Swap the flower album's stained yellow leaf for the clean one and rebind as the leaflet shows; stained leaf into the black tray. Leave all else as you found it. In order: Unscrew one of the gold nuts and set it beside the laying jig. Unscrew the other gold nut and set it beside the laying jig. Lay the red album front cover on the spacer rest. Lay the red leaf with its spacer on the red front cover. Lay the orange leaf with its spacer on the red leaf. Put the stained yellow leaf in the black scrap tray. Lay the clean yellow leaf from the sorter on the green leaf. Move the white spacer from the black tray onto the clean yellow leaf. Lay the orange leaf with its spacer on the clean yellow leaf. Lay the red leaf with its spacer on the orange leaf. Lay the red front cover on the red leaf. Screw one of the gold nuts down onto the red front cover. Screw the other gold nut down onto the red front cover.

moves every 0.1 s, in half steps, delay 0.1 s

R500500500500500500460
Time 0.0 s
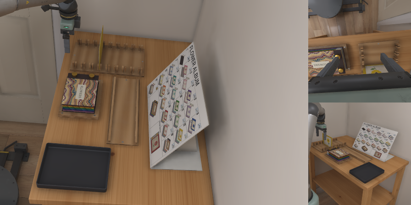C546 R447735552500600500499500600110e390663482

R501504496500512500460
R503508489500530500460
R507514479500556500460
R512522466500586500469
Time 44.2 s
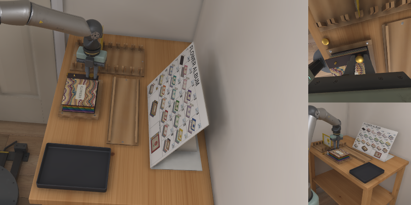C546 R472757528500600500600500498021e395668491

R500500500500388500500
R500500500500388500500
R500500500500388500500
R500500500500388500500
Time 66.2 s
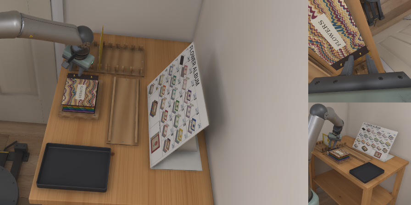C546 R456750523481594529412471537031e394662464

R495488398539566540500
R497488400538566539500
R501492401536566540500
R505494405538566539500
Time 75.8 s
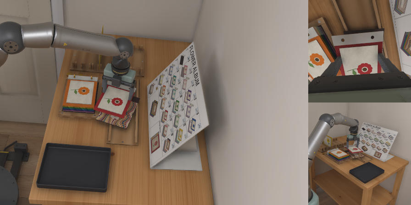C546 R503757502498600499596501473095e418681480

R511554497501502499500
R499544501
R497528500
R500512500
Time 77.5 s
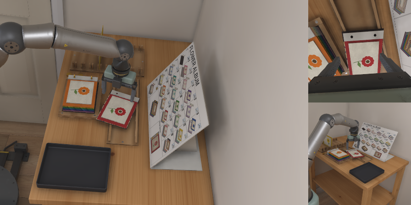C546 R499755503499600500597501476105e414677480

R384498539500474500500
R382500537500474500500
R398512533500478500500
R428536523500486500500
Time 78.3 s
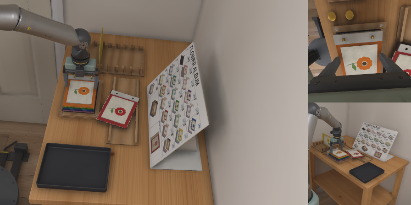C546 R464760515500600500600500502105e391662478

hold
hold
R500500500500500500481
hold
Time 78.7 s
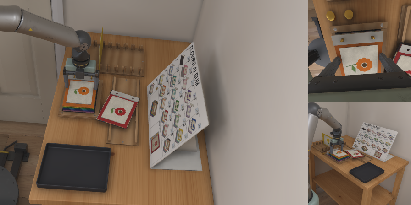C546 R464761515500600500600500502105e391662478

hold
hold
R500498500
R500484500
R501470499
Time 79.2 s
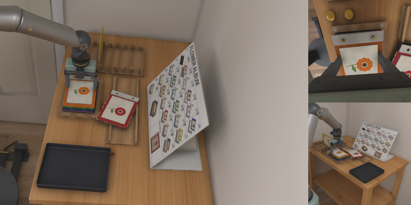C546 R464760515500600500600500502095e391662478

R504464499
R513468496500502500500
R540480486499508501500
R570492477499516501500
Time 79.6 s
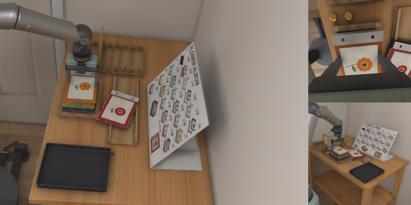C546 R466753514500600500600500501095e390661477

R589500471501520501500
R599500467500520500500
R604502466500522500500
R601504468500522500500
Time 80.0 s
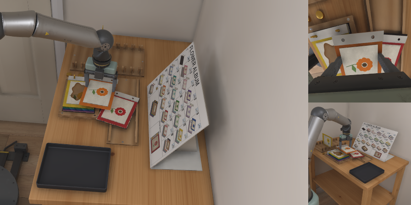C546 R486753508499600500599501486095e402668479

R588512470500518500500
R572524477500516500500
R543540486
R516554496
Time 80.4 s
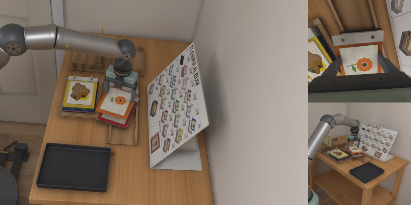C546 R504757502498600500596502473095e417680480

R501546501
R500530500
R499514499
hold
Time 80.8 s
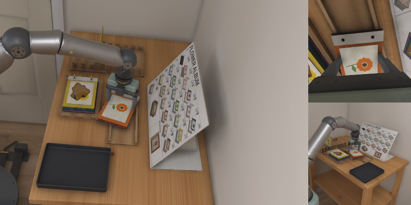C546 R505766501499600500596501473095e420684480

hold
hold
R499500501500500500510
hold
hold
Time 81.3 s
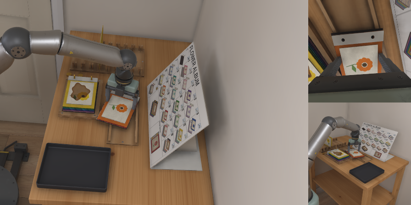C546 R504766501499600500596501473105e420683480

hold
R500482500
R500450500
R477434508500496500500
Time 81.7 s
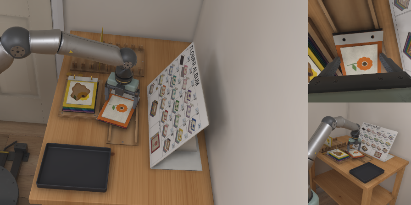C546 R504763501499600500596501473105e420683480

R439442521500488500500
R405460532499480499500
R389482536499476499500
R382496540500476500500e417442487
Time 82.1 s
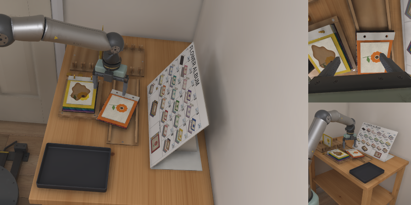C546 R486752508500600500599500486105e404669479

R381500539500476500500
R401516530500478500500
R435544522500486500500
R469554511501494501500
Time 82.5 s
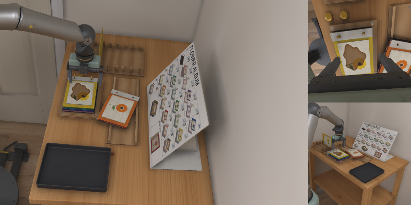C546 R466754514501600500600499501105e391662477

R489540506
R499522501
hold
hold
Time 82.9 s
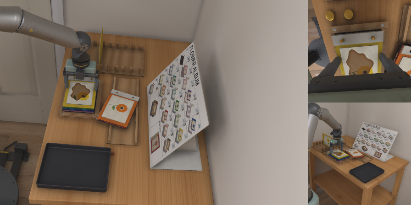C546 R463762515500600500600500502105e392662478

R501500499
hold
hold
hold
R500500500500500500481
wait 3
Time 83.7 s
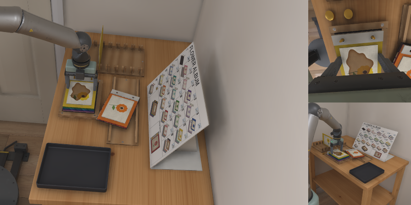C546 R464762515500600500600500502095e392662478

R500492500
R500476500
R500466500
R500464500
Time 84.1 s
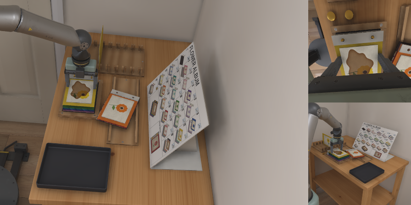C546 R464758515500600500600500502095e390661477

R500470492500496500500
R499480479500488500500
R499492459500478500500
R498500438500470500500
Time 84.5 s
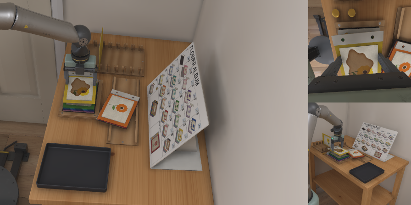C546 R463753512500600500600500508095e388660476

R496502425500464500500
R494504419499460501500
R495504418497460500500
R497502417499460499500
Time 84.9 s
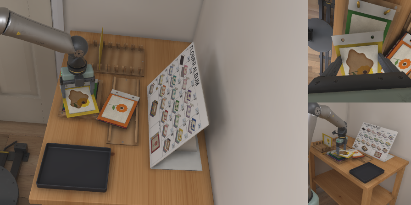C546 R462754493500600500592500539095e384658468

R497502417500460500500
R495504418500458500500
R496504419500458500500
R496502419500460500500
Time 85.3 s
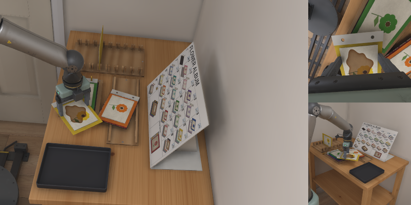C546 R462755477500600500578500563095e381656464

R495504418499460501500
R495504418499458501500
R497502417500458500500
R497502417499460499500
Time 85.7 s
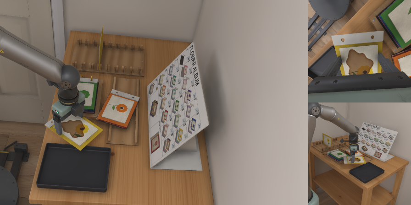C546 R461755459500600500554500584095e380656460

R495504418499460499500
R496504419500458500500
R496502422500460500500
R498502426499464501500
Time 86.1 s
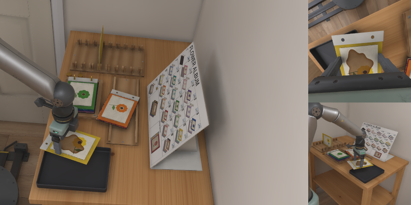C546 R460756438500600501522499597095e381656454

R496502439497470500500
R498502458500478500500
R497500475500486500500
R500502483500492500500
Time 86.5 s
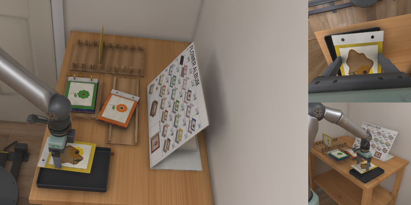C546 R459757429500600500506500600095e382657452

R500500489500494500500
R500500489500494500500
R499500490
hold
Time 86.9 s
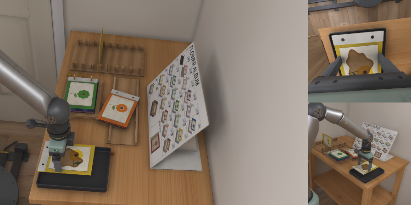C546 R459757426500600500501500600095e382657450

hold
hold
R516510502
R531522500
R535534499
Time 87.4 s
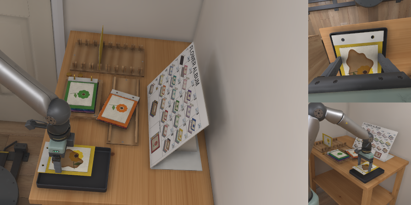C546 R460758426500600500501500600095e384658450

R530538499
R520542500
R507540501
R500530500
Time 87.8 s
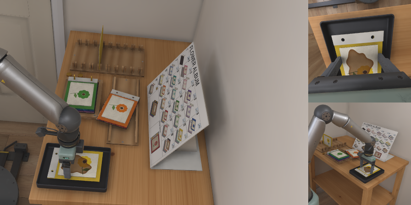C546 R467767426500600500501500600095e393662448

R499520499
R499510499
hold
hold
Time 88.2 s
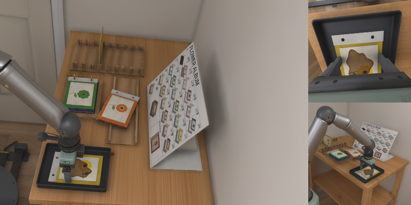C546 R467771426500600500501500600095e394663448

R500500500500498500510
hold
hold
hold
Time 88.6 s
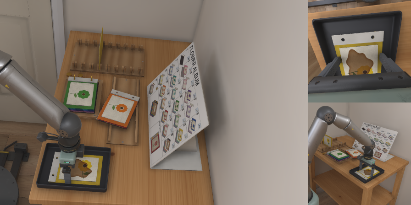C546 R467771426500600500500500600105e394663448

R500496500
R500482500
R500462500
R500438500
R500426500
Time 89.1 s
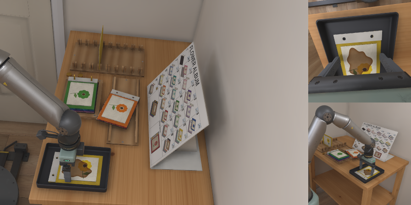C546 R467767426500600500500500600105e392661448

R500434500
R500452500
R500474500
hold
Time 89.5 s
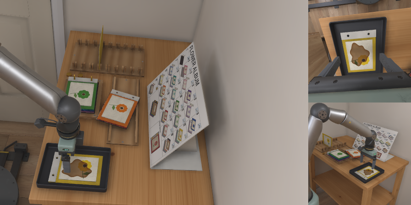C546 R467753426500600500500500600105e387659450

hold
hold
R503500514503496497460
R505498531506490494460
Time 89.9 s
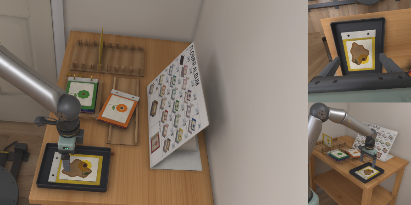C546 R467752426500600500500500600105e387659450

R507494552509484492460
R509492572513476487460
R512490598517466483466
R514488620521458479500
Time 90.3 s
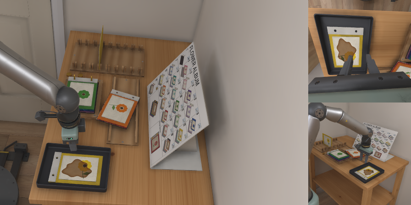C546 R469750439507599509484492598030e383657451

R516486630523456478500
R516486630523456478500
R514486632523456478500
R512484632524456479500
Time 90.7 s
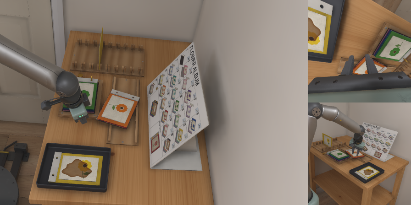C546 R472748467517594529451482585030e379656454

R513484630526456478500
R513484630524456476500
R513484630523456478500
R510482630523454478500
